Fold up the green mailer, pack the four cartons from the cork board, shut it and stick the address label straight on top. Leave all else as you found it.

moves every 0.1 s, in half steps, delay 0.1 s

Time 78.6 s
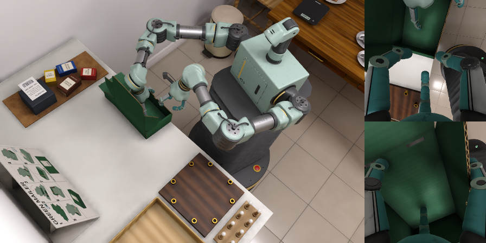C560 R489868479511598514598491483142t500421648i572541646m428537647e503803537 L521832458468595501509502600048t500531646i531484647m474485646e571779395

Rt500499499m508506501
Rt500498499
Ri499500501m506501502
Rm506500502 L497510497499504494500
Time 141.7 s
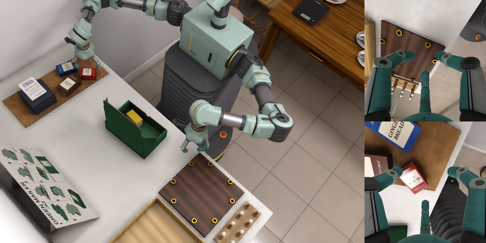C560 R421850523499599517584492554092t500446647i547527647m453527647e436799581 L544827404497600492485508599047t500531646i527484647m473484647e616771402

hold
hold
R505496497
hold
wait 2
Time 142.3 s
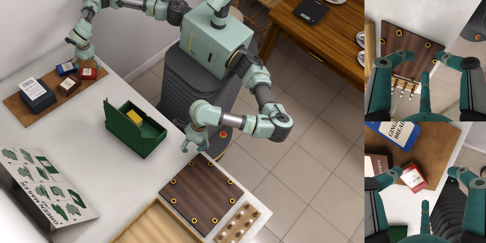C560 R421850522499598517584492554092t500446647i547527647m453527647e436799581 L544827404497600492485508599047t500531646i527484647m473484647e616771402

R503498501
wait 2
R501532502
R501562502
R501578502
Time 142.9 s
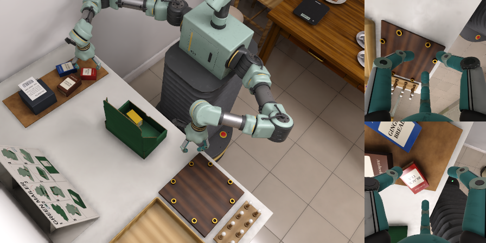C560 R421852522499598517584492554092t500446647i547527647m453527647e436799581 L544827404497600492485508599047t500531646i527484647m473484647e616771402

R501568502t500504500i496498500m503498500
R503544501t500510500m509495500
R503522501t500505500i495498500m504497500
Rt500499500i496498500m500499500
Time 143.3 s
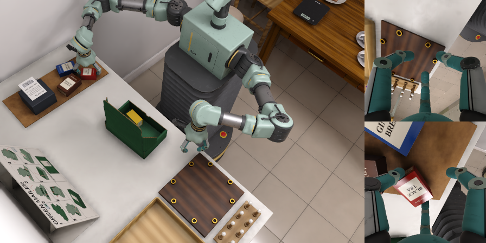C560 R421863522499598517584491554083t500451647i544525647m457525647e436805581 L544827404497600492485508599047t500531646i527484647m473484647e616771402

Ri496498500m499500500
Rt500502500i498499500m502498500
Rt500507499i495497499m507495499
Rt500510499i491495499m512493499
Rt500510498i490494498m512492498
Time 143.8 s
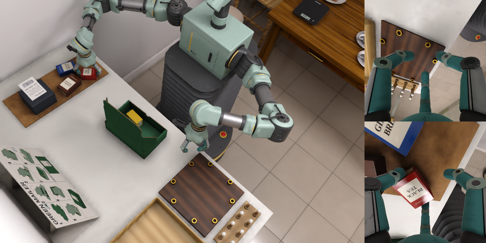C560 R421863522499598517584492554080t500451647i539523646m458525647e436806581 L544827404497600492485508599047t500531646i527484647m473484647e616771402

Rt500512499i491495499m513490498
Rm511488498
Rt500511499m510487498
Rt500509499i501501500m507487498
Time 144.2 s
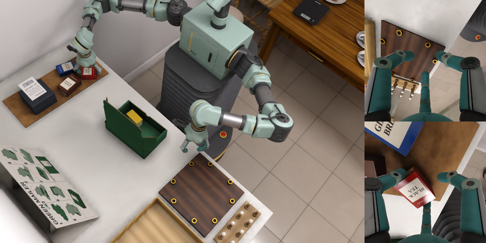C560 R421863522499598517584492554068t500453647i529517645m462527646e436806581 L544827404497600492485508599047t500531646i527484647m473484647e616771402

Rt500507499i504502501m504489499
R503492501t500505499i506503501m503490499
R503472501t500504500i506503501m502492500
R503448501t500507499i502501500m506491499
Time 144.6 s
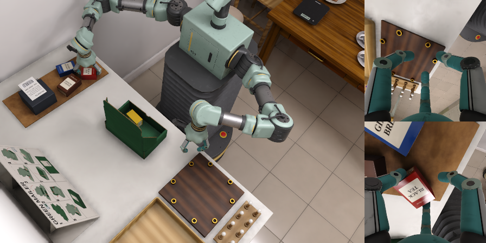C560 R421863522499598517584492554071t500453647i531518646m460526646e436806581 L544827404497600492485508599047t500531646i527484647m473484647e616771402

R505424497t500511499i496497499m511488498
R512410492500504500500i494496499m512488498
R526400479500508500500
R540396466500514500500
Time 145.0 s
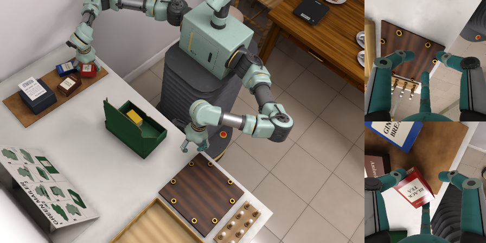C560 R422854522499599517584492553070t500453647i530517645m459526647e436801581 L544827404497600492485508599047t500531646i527484647m473484647e616771402

R561412450500520500500t500510499i500501500m509488498
R579436437500526500500t500508499i503502500m507489498
R595464425500532500500t500507499i505503501m505490499
R605482417500536500500t500506499i505503501m504491499
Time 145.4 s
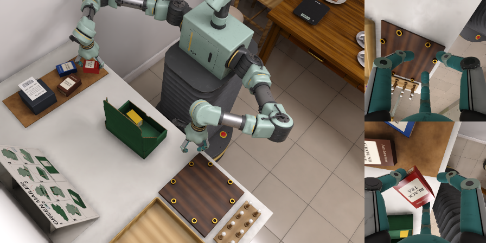C560 R429841515500599517589492546070t500453647i529517645m460526647e435791575 L544827404497600492485508599047t500531646i527484647m473484647e616771402

R609492412499538498500t500508499i501501500m507489499
R611496411499538498500t500511499i496498499m511487498
R611498411499538498500i495497499m512487498
R611498411500536500500
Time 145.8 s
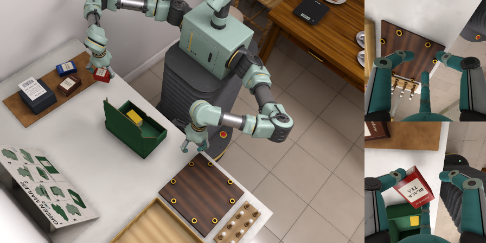C560 R446839502504599516596492527072t500453647i532518645m459525647e435786562 L544827404497600492485508599047t500531646i527484647m473484647e616771402

R611498411500536500500
R610496410498536501500i501500500m510488498
R608498410498534501500t500509499i502501500m508489498
R608498409499532498500t500508499i503502501m507490499
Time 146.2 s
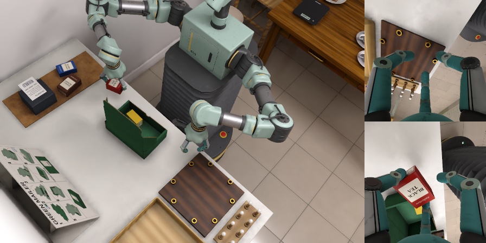C560 R463839488506599516599492508069t500453647i528516645m460525647e437782545 L544827404497600492485508599047t500531646i527484647m473484647e616771402

R608500409499528498500t500507499i503502501m506490499
R605502408499524498500t500508499i501501500m508489498e548496383
R602502407500520500500t500510499i498499500m510488498e553502385
R595506406500518500500t500511499i496498499m511487498e558506387
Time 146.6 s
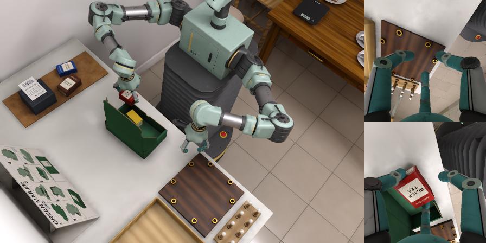C560 R479839473509599514599492492072t500452647i531518646m459525647e443779528 L544827404497600492485508599047t500531646i527484647m473484647e616771402

R577512403t500511498
R555516404499508498500i499499499
R532516430t500509499i502501500m509488498
Rt500508499i503502500m508489498
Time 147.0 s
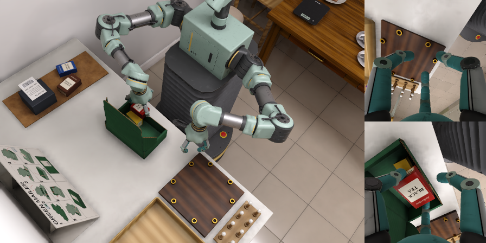C560 R492841458510598514598492484069t500453647i528516645m459525647e453779511 L545827404497600492485508599047t500531646i527484647m473484647e616771402

Rt500507499i504502501m507490499
R500498500t500508499i502501500m508489498
R499496503498500501500t500511499i498499500m511487498
Ri496498499
